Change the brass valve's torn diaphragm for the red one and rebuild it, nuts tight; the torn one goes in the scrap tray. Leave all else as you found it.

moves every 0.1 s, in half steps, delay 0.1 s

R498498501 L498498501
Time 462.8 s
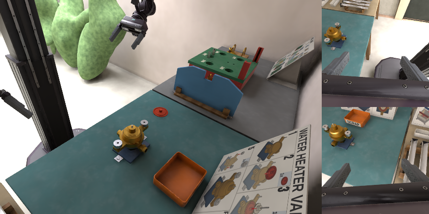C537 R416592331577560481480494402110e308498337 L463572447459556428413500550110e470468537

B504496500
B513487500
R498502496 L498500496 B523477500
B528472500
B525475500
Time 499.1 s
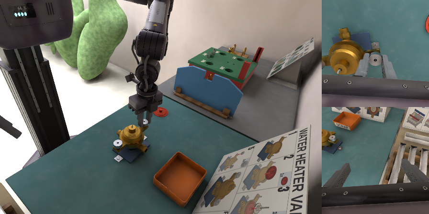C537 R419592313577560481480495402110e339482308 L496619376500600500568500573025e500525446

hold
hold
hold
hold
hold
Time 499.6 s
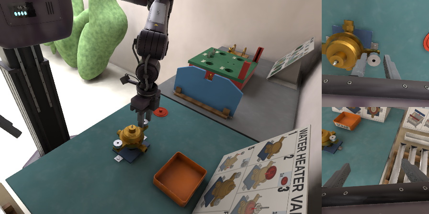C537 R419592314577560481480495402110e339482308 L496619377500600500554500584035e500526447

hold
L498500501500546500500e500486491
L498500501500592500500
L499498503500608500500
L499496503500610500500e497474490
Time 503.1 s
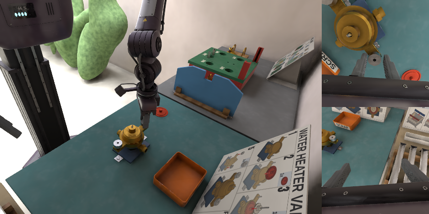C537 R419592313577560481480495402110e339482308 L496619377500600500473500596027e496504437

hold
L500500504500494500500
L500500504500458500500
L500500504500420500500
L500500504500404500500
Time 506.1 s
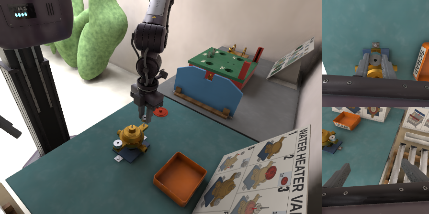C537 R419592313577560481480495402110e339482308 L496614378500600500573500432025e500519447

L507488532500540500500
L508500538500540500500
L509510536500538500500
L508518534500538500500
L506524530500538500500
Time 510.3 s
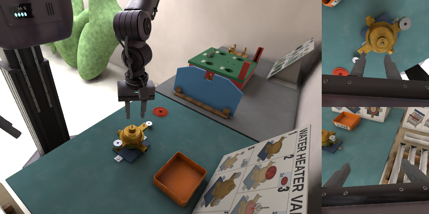C537 R419592313577560481480495402110e339482308 L487607370500600500402500480038e495503436

L474496457500538500500
L475498455500538500500
L475504455500536500500
L475508459498536501500
L478516466497534499500
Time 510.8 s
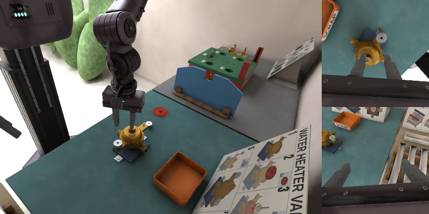C537 R419592313577560481480495402110e339482308 L480606356500600501401500515038e488502422

L485522474499530498500
L491514487500518500500
hold
L499498503
hold
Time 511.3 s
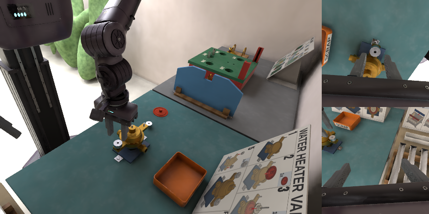C537 R419592313577560481480495402110e339482308 L476610350500600501407500536038e484504415

hold
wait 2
L500500504
hold
L500498504
hold
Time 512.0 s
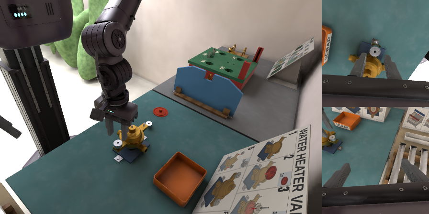C537 R419592313577560481480495402110e339482308 L476610350500600500407500536038e484504416

hold
L499508503500516500500
L501518502500532500500
L501522502498536501500
L501522502498536501500
L499522503500536500500e488500486
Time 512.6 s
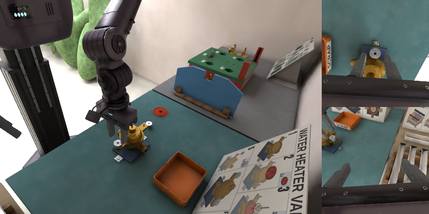C537 R419592313577560481480495402110e339482308 L477613350500600500415500553038e484505414

L499522503499536498500e487502484
L499520503499536498500e495512491
L499518503500534500500e500518496
L499510503498528501500e501514497
L500504504500524500500e502510499
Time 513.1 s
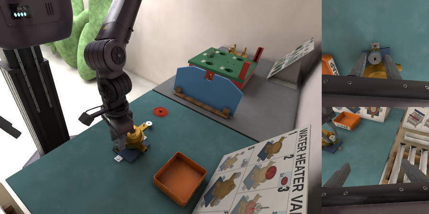C537 R419592313577560481480495402110e339482308 L476620350500600500438500578038e482507412

L499498503500514500500
L499498503
L499498503
L499498503500500500462
hold
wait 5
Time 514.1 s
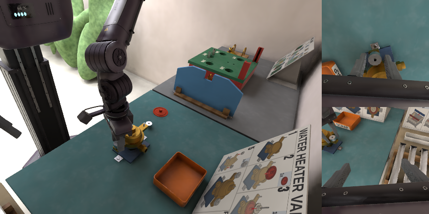C537 R419592313577560481480495402110e339482308 L476620350500600500447500585038e483507412

hold
hold
hold
L498500505500492500500
L498498505500456500500
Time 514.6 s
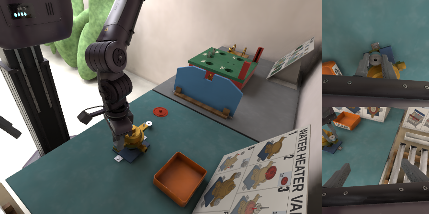C537 R419592313577560481480495402110e339482308 L477620350500600500447500585025e483507412

L498498505500416500500
L500498504500396500500
L500498504500394500500
L500498504500394500500
L500498504500394500500
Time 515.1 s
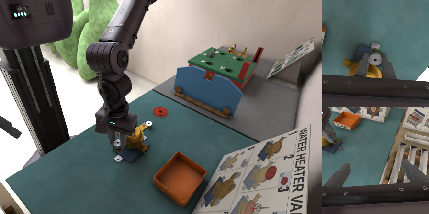C537 R419592313577560481480495402110e339482308 L476620350500600500402500518025e486514415

L500498504500394500500
L500498504500396500500
L502498504500396500500
L502498504498394501500e502514504
L502498504498394501500e501508497
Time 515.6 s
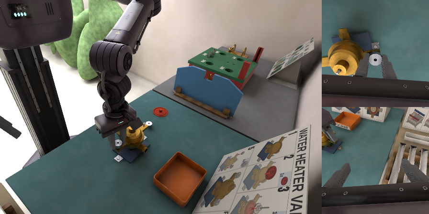C537 R419592313577560481480495402110e339482308 L476620350500600500432500427025e488523418

L502498504500394500500e497502495
L503498505500394500500e497498495
L503498505500396500500e497496499
L503498505500394500500e498502496
L503498505500394500500e498506496
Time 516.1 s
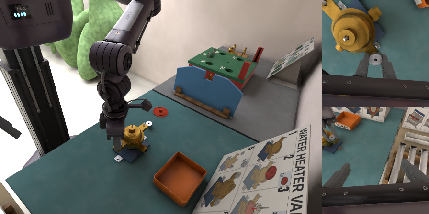C537 R419592313577560481480495402110e339482308 L476620350500600500526500403025e488523418

L503498505500394500500e497500499
L502498508500396500500e498496496
L502498508500396500500e499498498
L502498508500394500500e499500498
L502498508500394500500e499504498
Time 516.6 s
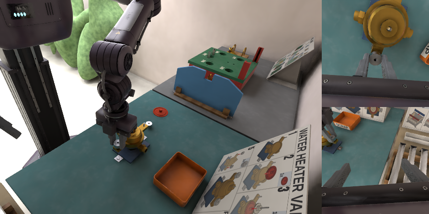C537 R419592313577560481480495402110e339482308 L476620349500600500595500470025e488523418

L502498508500396500500e498500496
L500498509500394500500e499504498
L499498507500402500510e500514504
L499498507500440500500
L499498507500480500500
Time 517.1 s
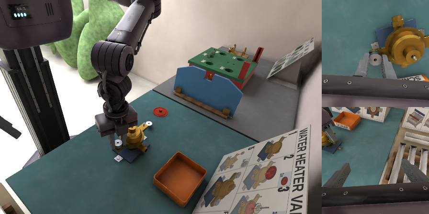C537 R419592313577560481480495402110e339482308 L477620349500600500581500559025e488525418

hold
hold
hold
hold
hold
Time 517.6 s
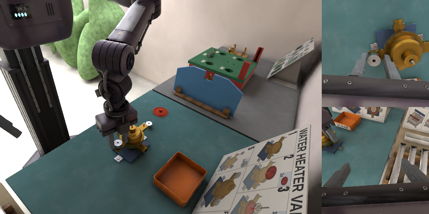C537 R419592314577560481480495402110e339482308 L477620350500600500578500562035e488525419

L499500503
L499500503500508500500
L499498503500546500500
L499498503500588500500
L499498503500606500500e494472488
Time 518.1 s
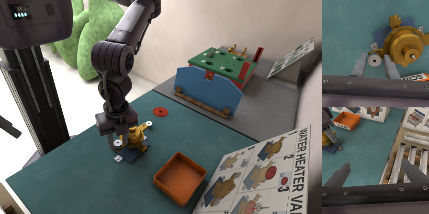C537 R419592313577560481480495402110e339482308 L477620350500600500591500541035e488524418

Re499502498 L499498503498608501500
L499496503498608501500
L499498503499610498500
L499500503499610498500
L501498502500610500500e486468485
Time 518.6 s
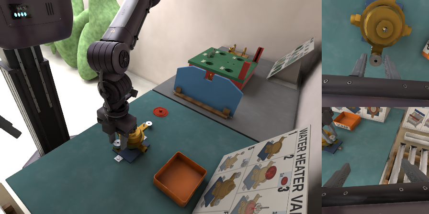C537 R419592313577560481480495402110e339482308 L476620350500600500581500442035e487516416

L500498504500608500500
L499498503500608500500
L499498503500610500500e488482490
L499498503500608500500e492490493
L500498504499608498500e495498496
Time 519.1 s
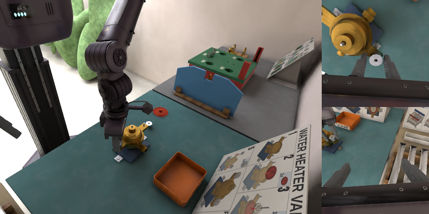C537 R419592313577560481480495402110e339482308 L476620350500600500490500400035e483508413

L499498503500610500500e499502498
L499498503500610500500e499504498
L501500502498608501500e499502498
L499500503500608500500e499504498
L499498503500610500500e498504496
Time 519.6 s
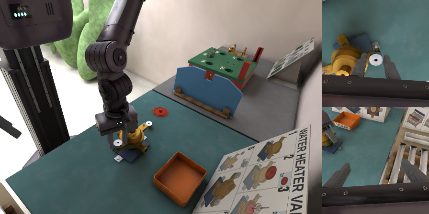C537 R419592313577560481480495402110e339482308 L477620350500600500409500458035e483508412

L499498503500610500500e499502498
L499498503500608500500e499502498
L499498503500608500500e499504498
L499500503500610500500e499504498
L499500503500610500500e495500496
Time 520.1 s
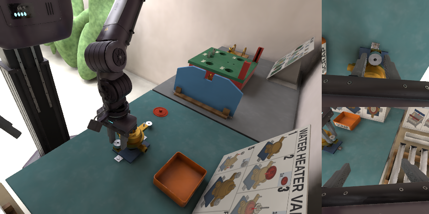C537 R419592313577560481480495402110e339482308 L476620350500600500418500558035e483508412

L499498503500608500500e495498496
L499496503500610500500
L501498502500602500500
L499500503500562500500
L500498504500522500500
